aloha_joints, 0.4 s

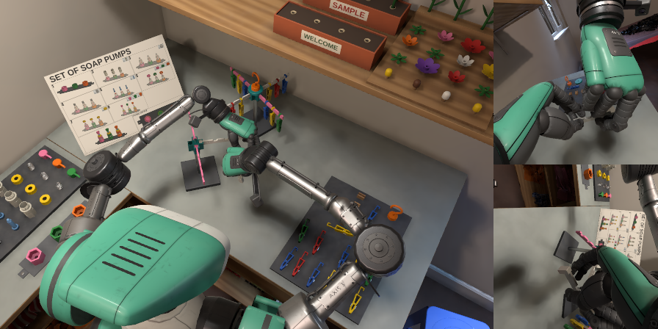R joints 132 37 -105 110 103 -51 -43, 514 -7 220, 56 -11 -82, -18 95 -26, 22, tips 15 29 124, 24 67 126, 7 65 125, -10 40 62, -22 40 57. L joints 92 25 -60 68 118 -81 -39, 556 0 227, -25 -28 -93, -9 96 -26, 0, tips 14 -39 124, 24 -52 126, 6 -54 125, -10 -43 56, -22 -42 51. Torso joints 179. Base. Camera -103 -246 1181, 54 20 -82, 35 -94 0
[1.605, 0.438, -1.054, 1.188, 2.059, -1.414, -0.681, 0.00, 0.014, -0.039, 0.124, 0.024, -0.052, 0.126, 0.006, -0.054, 0.125, -0.010, -0.043, 0.056, -0.022, -0.042, 0.051, 2.300, 0.648, -1.837, 1.914, 1.800, -0.888, -0.750, 0.23, 0.015, 0.029, 0.124, 0.024, 0.067, 0.126, 0.007, 0.065, 0.125, -0.010, 0.040, 0.062, -0.022, 0.040, 0.057, 0.179, 0.000, 0.000, 0.000]

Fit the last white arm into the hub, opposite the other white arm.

[1.606, 0.439, -1.054, 1.189, 2.060, -1.413, -0.681, 0.00, 0.017, -0.056, 0.118, 0.021, -0.043, 0.122, 0.005, -0.048, 0.122, -0.010, -0.042, 0.056, -0.022, -0.042, 0.051, 2.313, 0.642, -1.815, 1.905, 1.820, -0.913, -0.749, 0.21, 0.015, 0.028, 0.124, 0.024, 0.065, 0.126, 0.007, 0.065, 0.125, -0.010, 0.040, 0.065, -0.022, 0.039, 0.060, 0.179, 0.000, 0.000, 0.000]
